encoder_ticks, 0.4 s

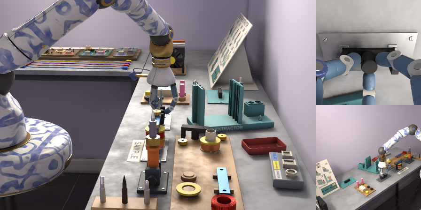R joints -22 49 38 85 -32 56 5, 424 391 44, -1 2 -100, 44 90 1, 23, tips 0 -20 146, 18 10 146, -16 10 146. Torso joints 507. Camera 607 -996 525, -13 94 -31, 99 14 0
1795,2607,2478,3021,1680,2687,2100,23,0,-20,146,18,10,146,-16,10,146,507

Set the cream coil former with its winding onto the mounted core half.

1808,2547,2506,2986,1722,2773,2071,26,0,-22,146,19,11,146,-19,12,147,507
